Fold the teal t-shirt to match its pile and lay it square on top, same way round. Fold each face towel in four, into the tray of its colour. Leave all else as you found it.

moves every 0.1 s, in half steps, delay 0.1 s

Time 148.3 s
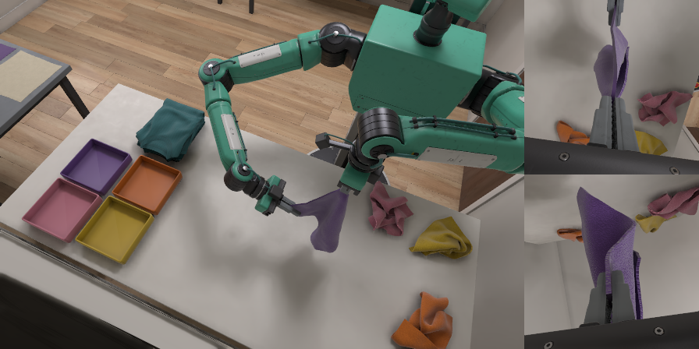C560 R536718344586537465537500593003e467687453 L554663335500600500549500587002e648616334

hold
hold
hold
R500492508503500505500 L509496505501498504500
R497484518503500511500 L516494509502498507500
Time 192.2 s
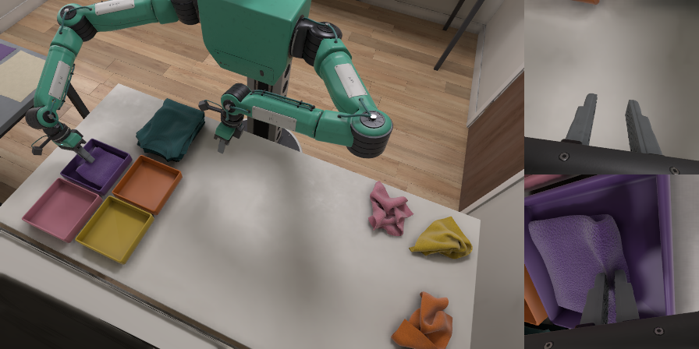C560 R348754408539590482417543537008e341678507 L474718402477597490536518591032e571652371

R502502501
hold
hold
R497500503503500503500
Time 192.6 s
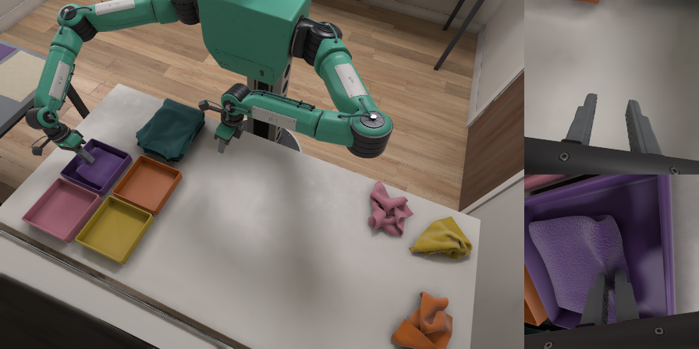C560 R348754408539590482417543537008e341678507 L474718402477597490536518591032e571652371

R494500507504500507514
R496498505503500509500
R504496501503500509500
R506490500503500509500
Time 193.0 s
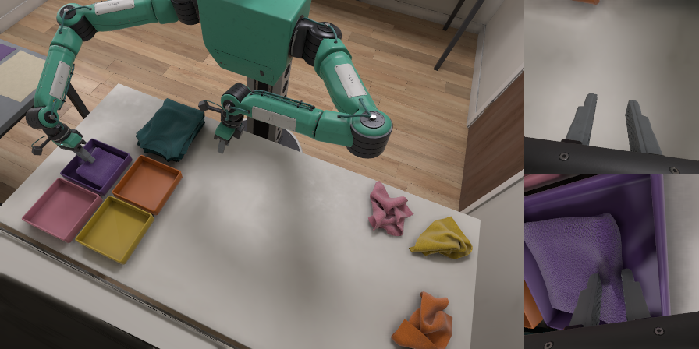C560 R347754409534593485415537538022e341677506 L474718402477597490536518591032e571652371

R506488500505500510500
R501482502503500509500
R499476502502500507500
R497472503503500505500
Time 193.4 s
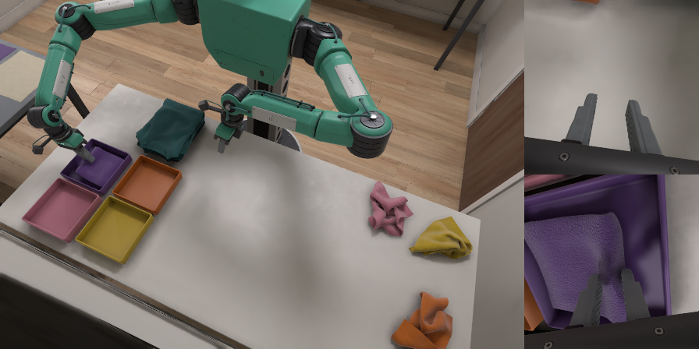C560 R347751409528595487413531539022e341675506 L474718402477597490536518591032e571652371

R497470503504500507500
R504460501505500512500
R509450498508500515500
R512444495508500517500e501472484
